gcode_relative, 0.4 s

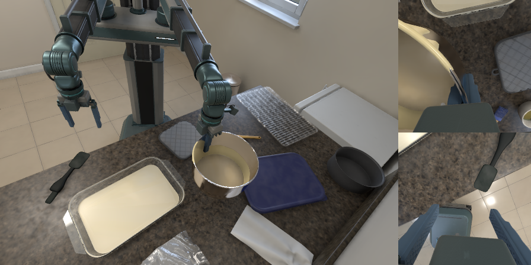R 688 -108 184, 0 0 -100, 0 -100 0, 80. L 782 315 184, 3 1 -100, -87 -49 -3, 3. Camera 1225 186 767, -65 14 -74, 7 99 13

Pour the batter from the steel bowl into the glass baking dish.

T2 G91 G1 X7.6 Y-18.9 Z0.0 A0.0 B0.4 C6.0 S0.3
